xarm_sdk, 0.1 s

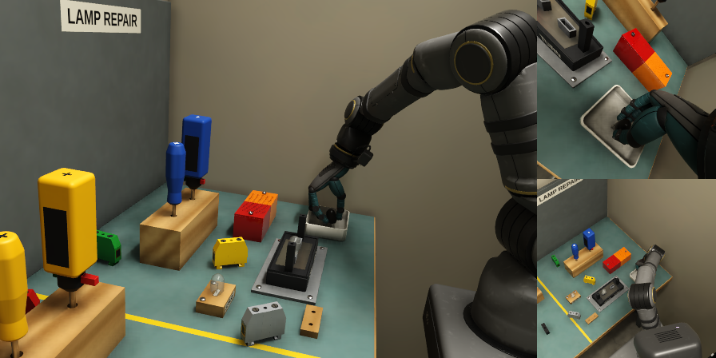R 369 -219 30, -34 0 -94, 94 1 -34, 14, tips 12 24 104, 20 51 105, 5 51 105. Base. Camera 326 652 385, 19 -93 -32, -97 -23 9
arm.set_servo_cartesian([368.5, -219.2, 29.9, -160.1, -0.1, 90.7])
arm.set_gripper_position(149)
arm.move_thumb(12.2, 24.3, 104.4)
arm.move_index(20.3, 50.5, 105.5)
arm.move_middle(4.8, 51.5, 105.5)
base.move(0.0, 0.0, 0.0)

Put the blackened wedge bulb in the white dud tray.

arm.set_servo_cartesian([369.0, -219.6, 31.7, -160.1, -0.1, 90.7])
arm.set_gripper_position(171)
arm.move_thumb(12.3, 24.0, 104.4)
arm.move_index(20.1, 51.8, 105.6)
arm.move_middle(4.8, 52.2, 105.4)
base.move(0.0, 0.1, 0.0)
